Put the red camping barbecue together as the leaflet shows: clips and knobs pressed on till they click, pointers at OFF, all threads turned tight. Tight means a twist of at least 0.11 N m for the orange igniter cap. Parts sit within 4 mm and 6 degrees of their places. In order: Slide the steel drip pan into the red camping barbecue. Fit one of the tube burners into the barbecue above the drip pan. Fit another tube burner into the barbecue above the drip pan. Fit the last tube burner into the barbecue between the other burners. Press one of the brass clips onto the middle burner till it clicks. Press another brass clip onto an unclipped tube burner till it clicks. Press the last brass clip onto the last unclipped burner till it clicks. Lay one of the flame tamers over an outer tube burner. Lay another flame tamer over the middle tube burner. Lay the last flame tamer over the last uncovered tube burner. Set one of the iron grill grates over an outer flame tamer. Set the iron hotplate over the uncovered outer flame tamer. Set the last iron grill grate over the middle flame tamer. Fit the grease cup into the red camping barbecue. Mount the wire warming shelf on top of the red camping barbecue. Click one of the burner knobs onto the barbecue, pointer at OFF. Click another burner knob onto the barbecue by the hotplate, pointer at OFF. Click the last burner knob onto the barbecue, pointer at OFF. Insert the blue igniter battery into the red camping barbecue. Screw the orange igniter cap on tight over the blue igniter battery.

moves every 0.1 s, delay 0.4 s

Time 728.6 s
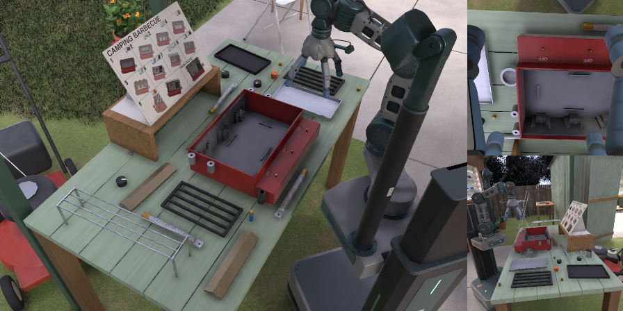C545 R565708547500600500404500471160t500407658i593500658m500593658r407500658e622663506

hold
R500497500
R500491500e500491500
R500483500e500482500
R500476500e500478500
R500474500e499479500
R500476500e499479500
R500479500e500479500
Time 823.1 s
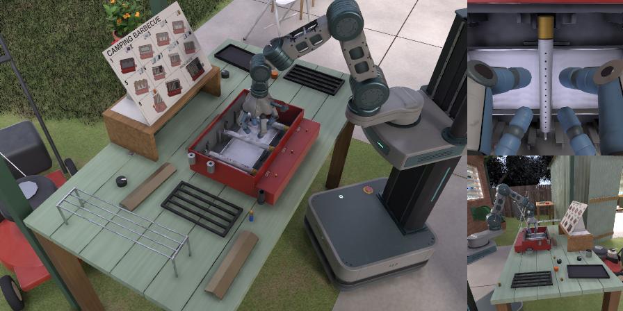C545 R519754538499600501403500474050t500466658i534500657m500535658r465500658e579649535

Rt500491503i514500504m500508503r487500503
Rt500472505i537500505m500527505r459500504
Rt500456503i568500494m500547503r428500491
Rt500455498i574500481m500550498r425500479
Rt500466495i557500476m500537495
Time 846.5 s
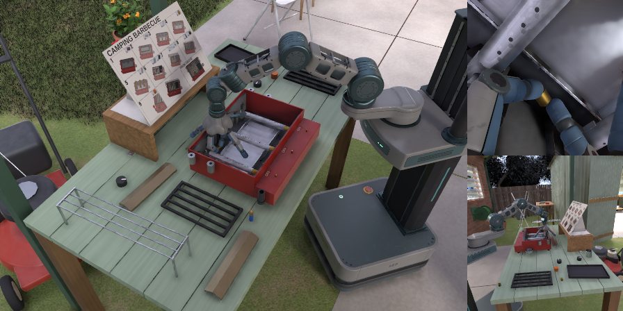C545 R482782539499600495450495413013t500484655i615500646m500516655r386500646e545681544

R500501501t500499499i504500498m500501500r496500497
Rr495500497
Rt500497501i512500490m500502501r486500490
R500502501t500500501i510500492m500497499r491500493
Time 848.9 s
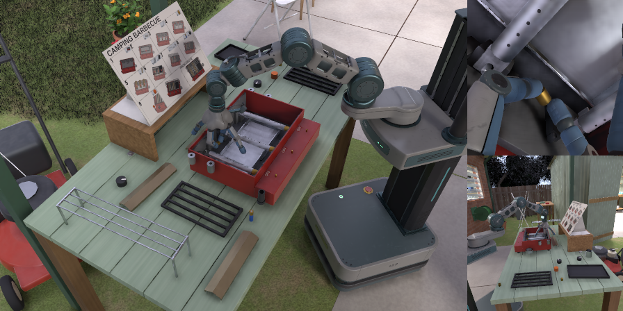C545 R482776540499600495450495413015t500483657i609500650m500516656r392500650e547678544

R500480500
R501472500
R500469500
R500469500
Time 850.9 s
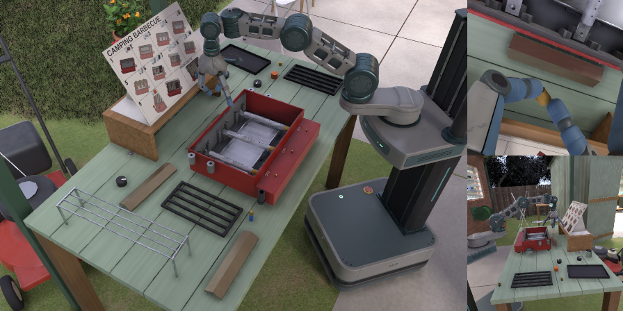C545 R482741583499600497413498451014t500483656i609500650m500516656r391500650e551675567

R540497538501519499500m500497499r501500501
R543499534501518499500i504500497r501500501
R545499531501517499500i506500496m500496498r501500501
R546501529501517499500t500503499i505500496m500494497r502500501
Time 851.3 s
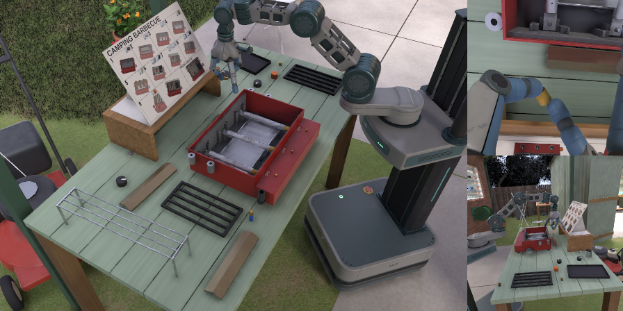C545 R494739599499600498404499473014t500483657i609500650m500516656r390500649e560666572

R548502526501516499500i501500499m500493497r504500502
R550504522501515499500t500504498i498500501m500492496r505500503
R551505520500514499500t500505498i493500504m500492496r507500504
R552507517500511499500i493500505r507500503
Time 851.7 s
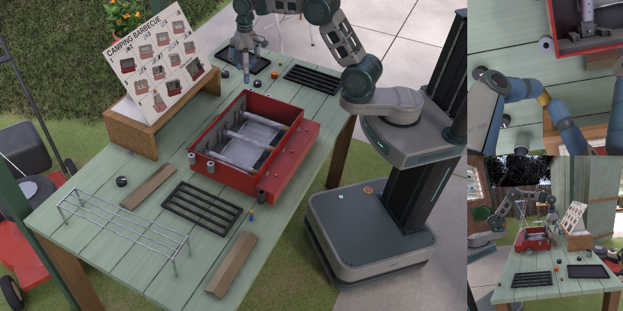C545 R513739613499600499400499499014t500483656i613500647m500516656r392500650e571657574

R553508514500508499500t500504498i493500505m500494497
R553510509501505499500t500503499i494500504r502500501e521492493
R553511506t500504498i499500500e520493492
R552514501i503500498m500492496r500500501e519492492
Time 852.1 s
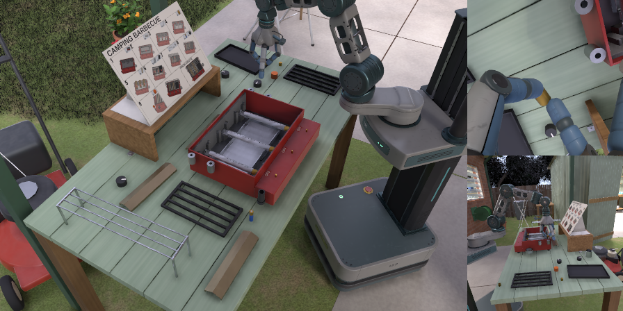C545 R537742623499600500402499520013t500484656i608500651m500516656r400500654e582651574

R552516497t500505498i501500499r501500501
R550519492i497500501r502500501
R548522487i497500502
R544526481i496500502m500491496
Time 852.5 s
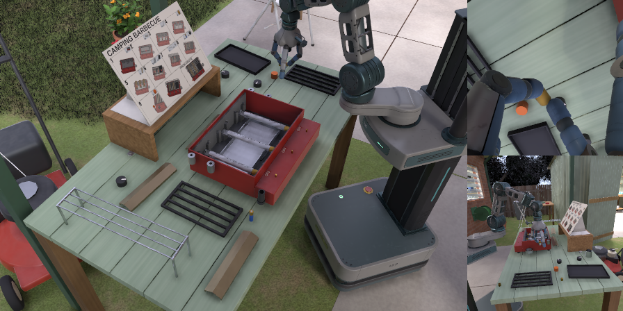C545 R557746626499600500403499523013t500484656i605500652m500516656r401500655e592648572

R539529475i496500502
R531533471i498500501
R523536469i498500501e500506500
R514539472e496510505
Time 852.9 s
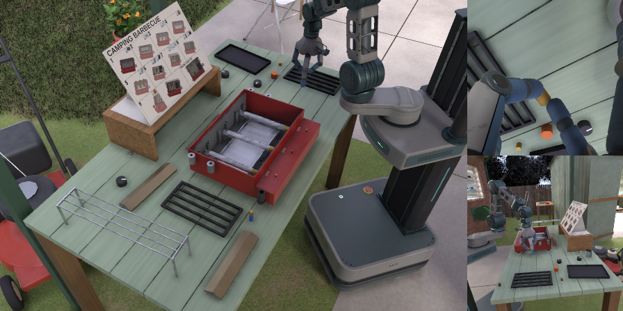C545 R577756621499600500403499523013t500484656i603500654m500516656r403500656e598645569

R508540476e494516511
R504534487e494517514
R501525495e495515512
R500513499500500500500e498509506
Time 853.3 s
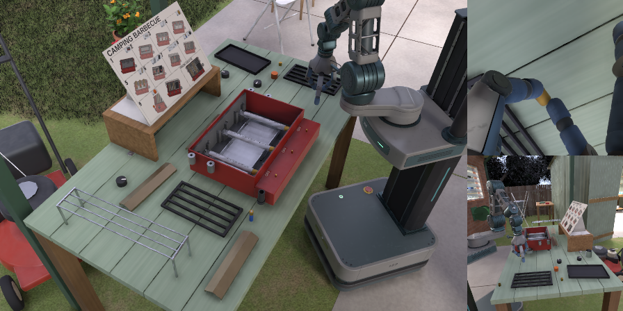C545 R588771609500600500403500523012t500484656i600500655m500515656r403500656e599647569

hold
Rt500504498i499500500m500493496
Rt500502499i500500499m500496498r497500499
R500500500t500501500i505500497m500497499r493500496
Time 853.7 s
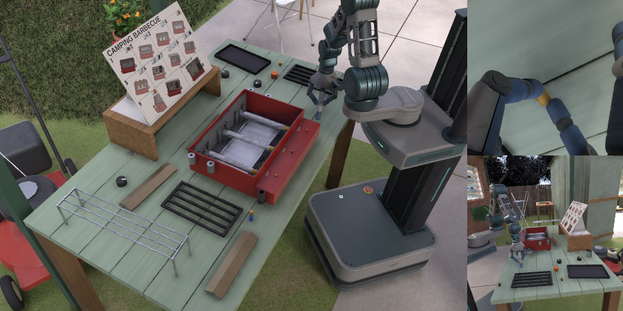C545 R589783605500600500403500523012t500484656i600500655m500515656r403500656e597653574

R505504498i508500496r491500495
R510508496i508500496r491500495
R510509495t500503499i506500496r493500496
R507509497
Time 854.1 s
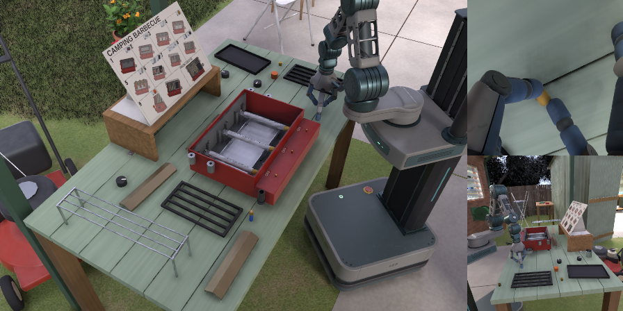C545 R589783605500600500403500523013t500483657i600500654m500516656r400500655e597653573

R503508499i503500498m500496498r497500498
R501507499499500499500t500502499m500497498r499500499
R500504500t500501500i500500501m500499500r501500500
Rt500499500i498500501m500501500r501500501
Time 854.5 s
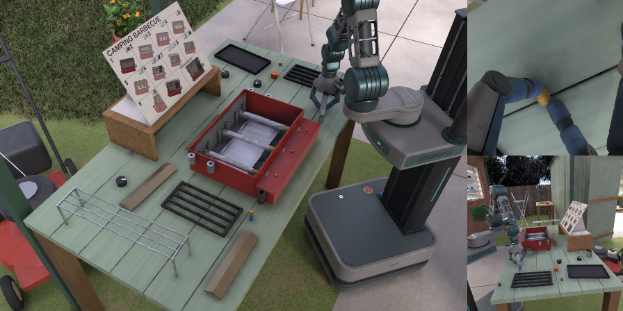C545 R593787604500600500403500523014t500484657i608500650m500516657r391500650e599655576

Rt500497500m500504501r501500501
Rt500495500m500506500
Rt500493500i508500495m500507500r493500495
Rt500495500i511500493r489500492
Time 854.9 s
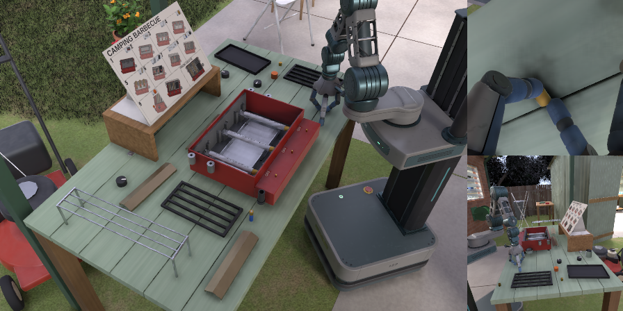C545 R593788603501600499403501523015t500483657i609500650m500517657r391500650e598656578

Ri512500492r488500491
R500498500i509500493r491500492
R500491500i506500494r494500495
R500483500500499500500
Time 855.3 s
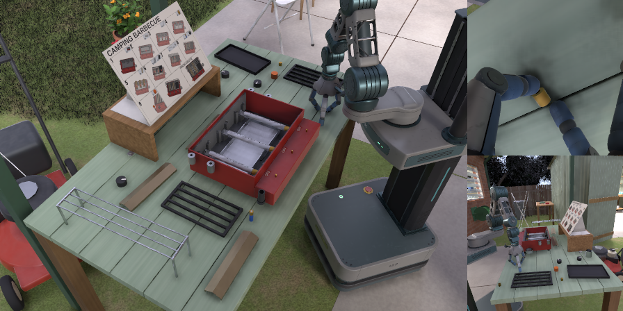C545 R593788603501600499403501523028t500476657i614500647m500523657r387500647e598656578

R500483500500493500500r498500498e505492480
R500488500500485500500r499500499e504496482
R500493500500478500500i501500499
R500496500500474500500
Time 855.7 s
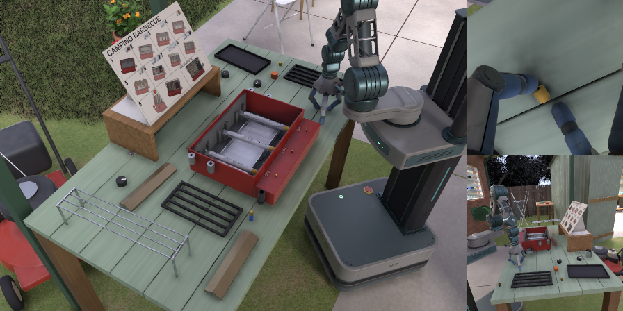C545 R593785604501600499403501523030t500476657i622500640m500524657r377500639e599653575

R500498500500472500500
R500498500500472500500
R500497500500472500500
R500497501500472500500
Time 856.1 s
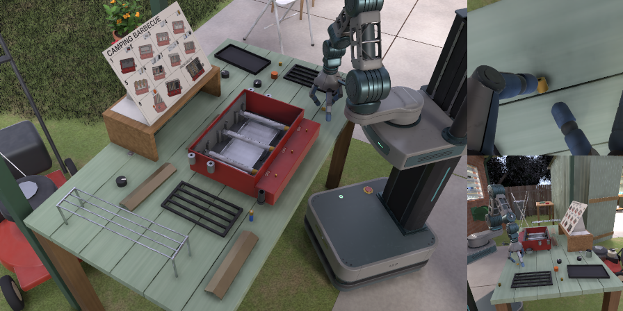C545 R593781604501600500401501488030t500476657i624500639m500524657r376500638e600652570

R500497500500472500500
R500498500500472500500
R500498500499473500500
R500497500499474500500
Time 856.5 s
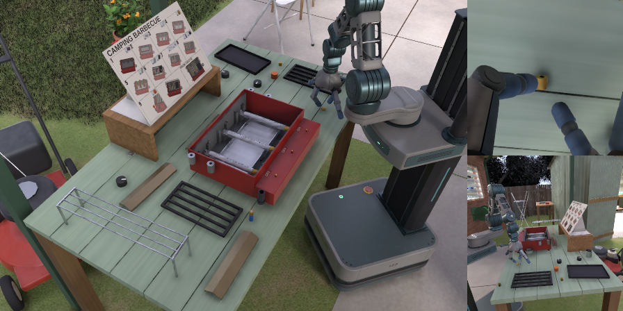C545 R593780604501600500412500453030t500476657i624500639m500524657r376500638e600652569

R500497500500479501500
R500499500500485501500
R500500500500492500500
R500500500
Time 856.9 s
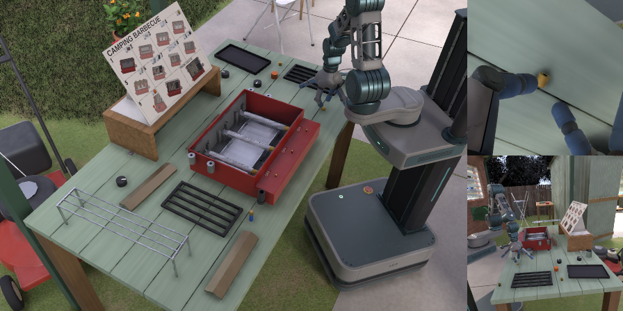C545 R593779604501600499437500422030t500476657i624500638m500524657r376500638e600651568

hold
hold
R502508501500497500500
R503515502501495500500
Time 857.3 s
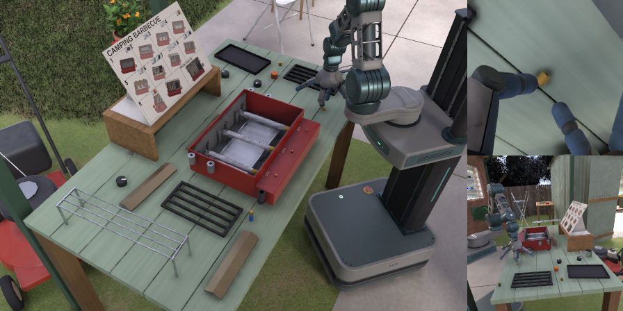C545 R593778603500600499449500414030t500476657i624500639m500524657r376500638e600651568

R503518503501496500500
R501518502500497500500
R500516500
R500513500
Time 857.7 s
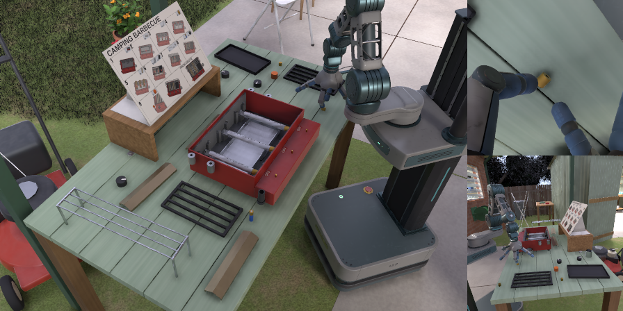C545 R594782604500600500452500412030t500476657i624500638m500524657r376500638e600653571

hold
R500502500
Rt500501500m500499500
Rt500504498i498500501m500493497r503500503
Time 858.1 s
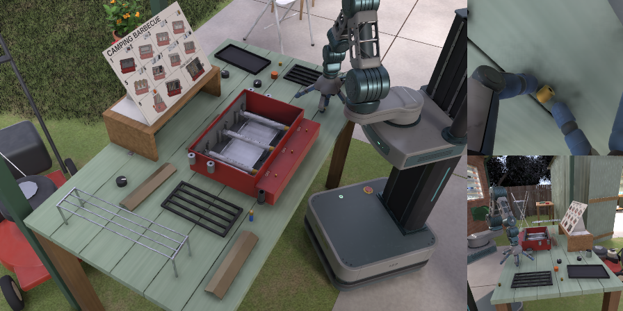C545 R594788604500600500455500411029t500476657i624500638m500524657r376500638e599657577

Rt500508497i495500505m500487495r507500506
Rt500508496i493500506m500486494
Rt500506498i493500505r507500506
Rt500504499i493500505r507500505
Ri493500505r507500505
Ri493500505r507500505
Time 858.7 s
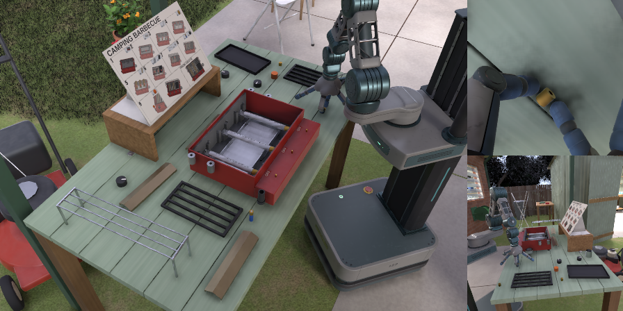C545 R594789604500600500455500411016t500481655i621500641m500516654r380500641e599657577

Rt500504498i493500505r507500505
Ri493500505m500495498r507500505
Ri493500504r506500504
Ri494500504r503500501
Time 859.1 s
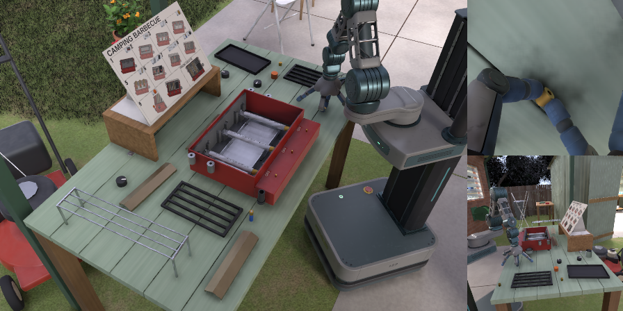C545 R594789604500600500455500411011t500484654i613500647m500513653r388500648e599657577

Ri496500502m500495498r500500499
R500494500i497500502r500500499
R500482500i499500500r504500502
R494472498500501500500i499500500r507500504
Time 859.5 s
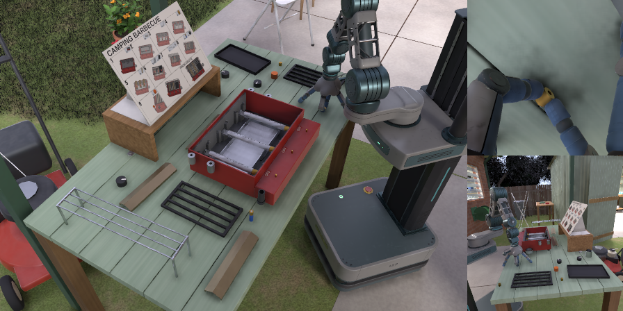C545 R594789604500600500455500411010t500484654i605500653m500513653r395500653e599657577

R483466496500504500500
R472464493500507500500i498500501
R466464489500509500500i496500502r502500501
R465466484500510500500
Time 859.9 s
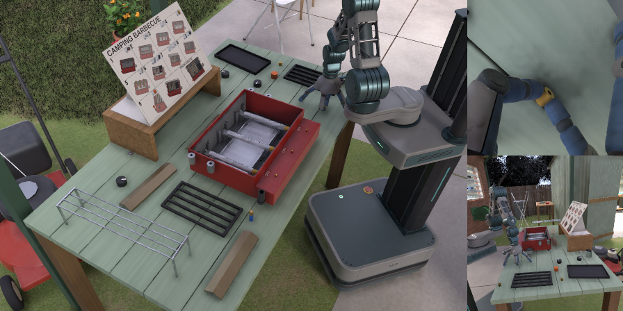C545 R594784604500600500454500411010t500484654i601500654m500513653r397500653e600653571

R465468479500511500500
R467470473499511500500
R470473467499512500500
R473476463500513501500
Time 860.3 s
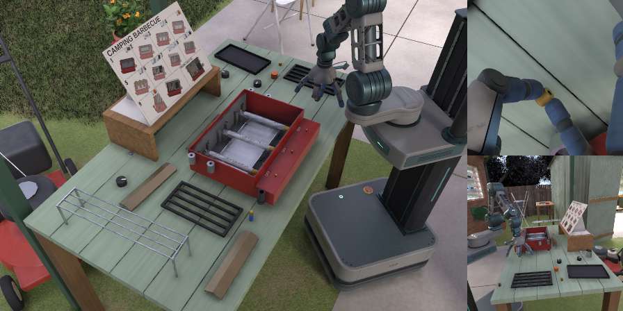C545 R582769600500600501445501416010t500484654i599500655m500513653r402500656e598647556

R477479458500513501500
R482483454499513500500
R486487452499513500500
R489491451499512500500
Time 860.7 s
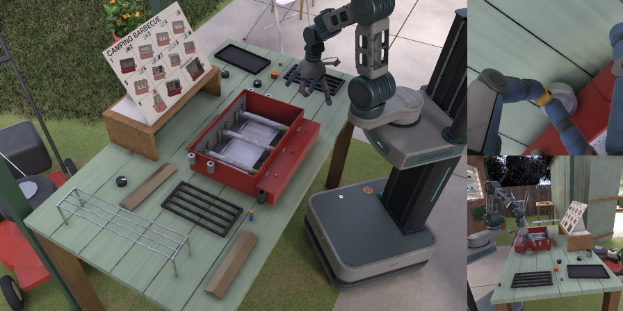C545 R569756588501600501431501427010t500484654i597500656m500513653r402500656e601644540

R492495449499512500500
R495498448499512500500
R496501448500511501500
R496503450500511500500
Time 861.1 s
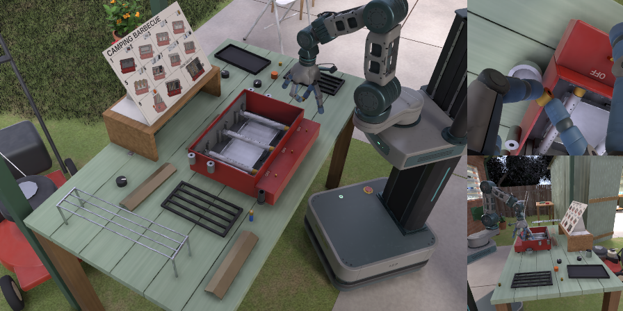C545 R562749568500600501419501442010t500484654i597500656m500513653r402500656e607643528

R495505452499510500500
R496509464499507500500
R498514482499504500500
R500513495
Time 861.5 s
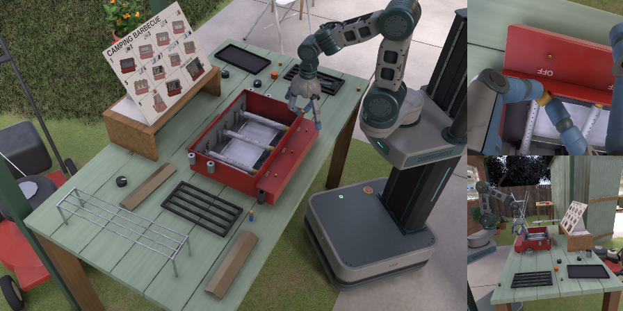C545 R560749546500600501410500456010t500484654i597500656m500513653r402500656e614643519

R500507500
R500502501500500501500
hold
hold
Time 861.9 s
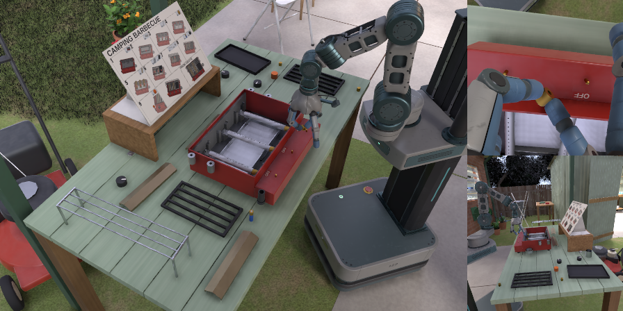C545 R559754533501600500406501465010t500484654i597500656m500513653r402500656e612643517

R500500500504500501500
R501502499508500503500
R501503497512500504500
R501503497514500505500
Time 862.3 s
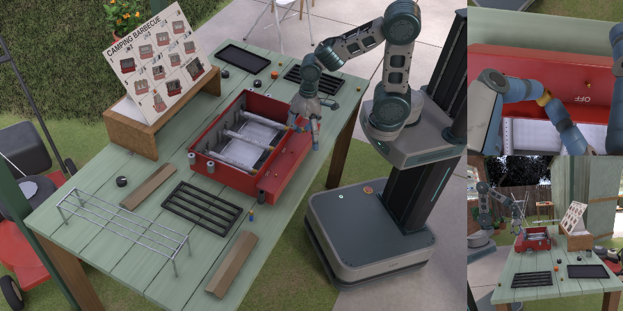C545 R559755533500600500406500465010t500484654i597500656m500513653r402500656e612643517

R500503498515500505500
R501503498515500505500e504504483
R501504498515499505500
R501504497515500505500
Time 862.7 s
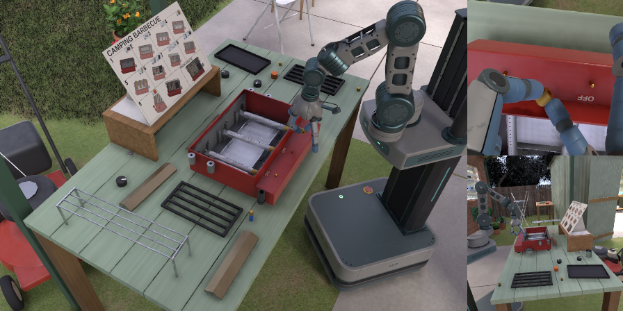C545 R559756533495599513406500465010t500484654i597500656m500513653r402500656e615643513

R500504498515500505500
R500504498515500505500
R502504497515500505500
R501504497515500505500
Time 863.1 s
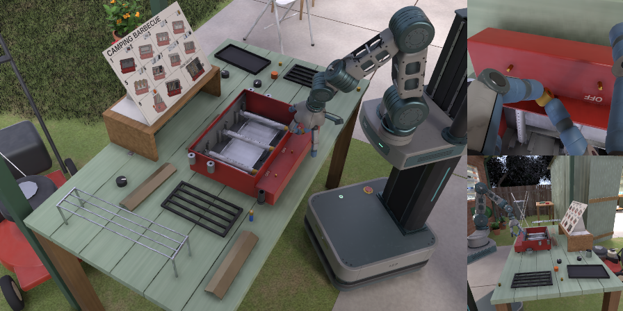C545 R559757533487593533406500465010t500484654i597500656m500513653r402500656e616645507

R500504498515500506500
R501504498515500506500
R501504498514499505500
R501505498513499504500e489524473
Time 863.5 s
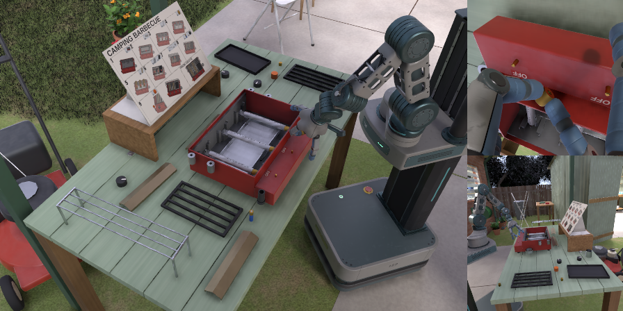C545 R559759532480581555406500465010t500484654i597500656m500513653r402500656e611649498

R500507499510500503500
R501509499507500503500
R500511500
R500513501501500500500
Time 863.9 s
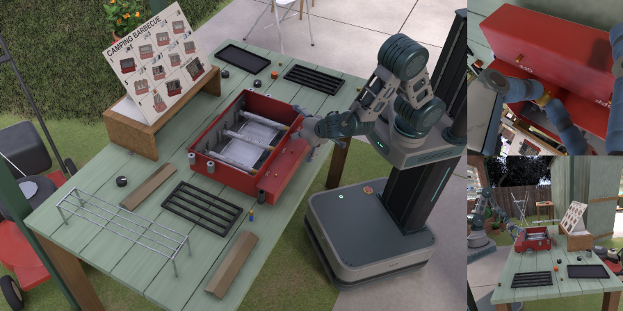C545 R559760532474568568406500465010t500484654i597500656m500513653r402500656e606657486

R500513501
R500512500
R500508500
R500503500
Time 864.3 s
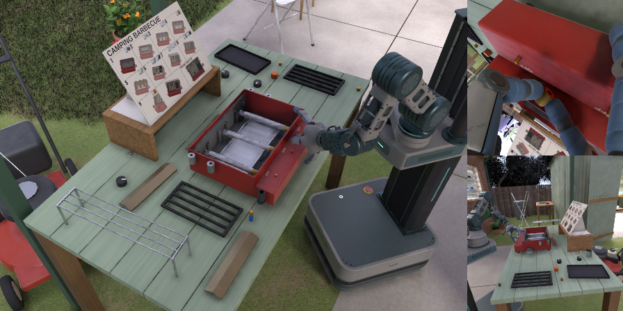C545 R559764532472561574406500465010t500484654i597500656m500513653r402500656e602663481

hold
hold
Rt500502499m500497499
Rt500499500m500501500
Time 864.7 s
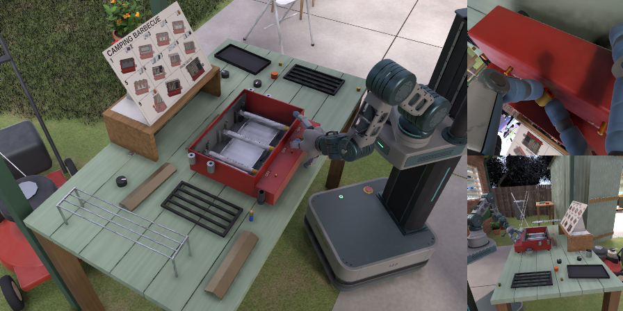C545 R559768532472561574406500465010t500484654i597500656m500513653r402500656e600666480

Rt500498500m500502500
Rt500496500m500504500
Rt500496500m500504500
Ri502500499m500504500r498500499
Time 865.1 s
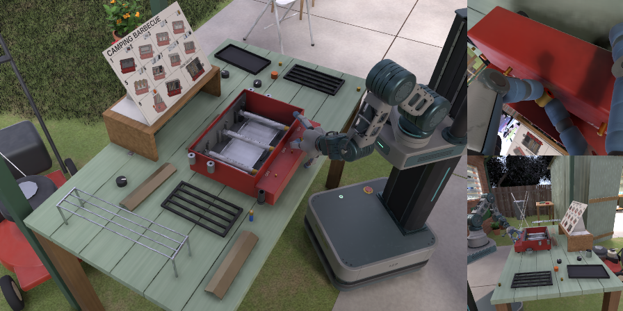C545 R559768532472561574406500465011t500484654i597500656m500513653r402500656e600665480

Rt500496502i514500492m500506502r486500492
Rt500495502i518500489m500507503r485500491
Rt500495502i518500488m500507503r485500491
Ri514500490m500505502r486500490
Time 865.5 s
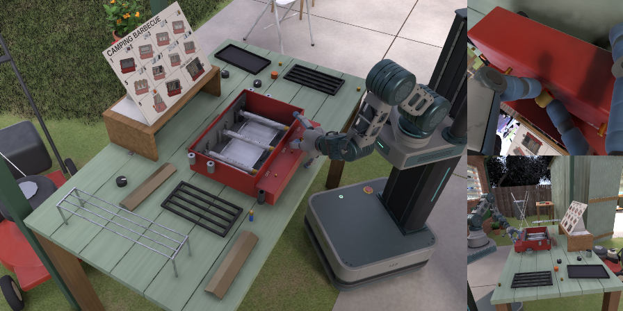C545 R559768532472561574406500465019t500480654i597500656m500517653r402500656e600666480

R501497496t500498501i510500492m500504501r488500491
R504491490i507500494m500502501
R505488487499500500500m500502501r495500495
R504488489496500499500i503500498
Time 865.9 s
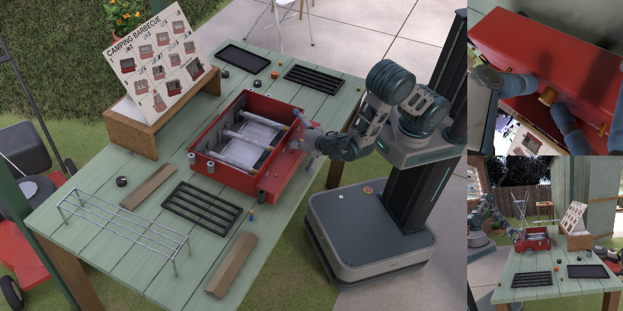C545 R559768532472561574406500465031t500475656i614500646m500524656r387500647e600666480

R502489495492500497500
R499491501488500495500
R498493505486501495500
R498494506485501495500
